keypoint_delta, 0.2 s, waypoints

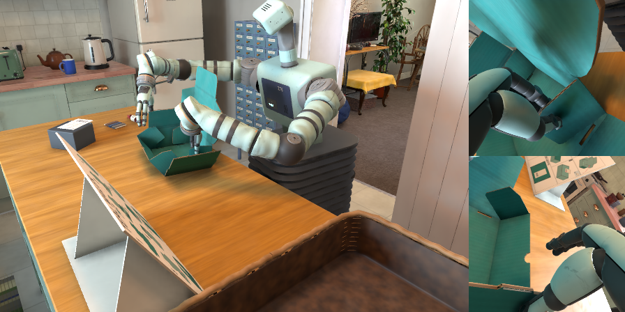R -303 385 1156, 0 100 -7, -11 -7 -99, 81, tips 13 -11 103, 18 87 105, 4 89 106. L -129 461 1055, -1 100 9, 17 9 -98, 0, tips 13 -35 104, 17 -43 104, 3 -44 106. Base. Camera 522, -1 41 91, 100 1 0

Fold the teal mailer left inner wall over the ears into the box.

R493512485516492521492511525t500502501i500501500m500500500 L498511498499499499499499499t503467480i498523485m502517488 B500500500
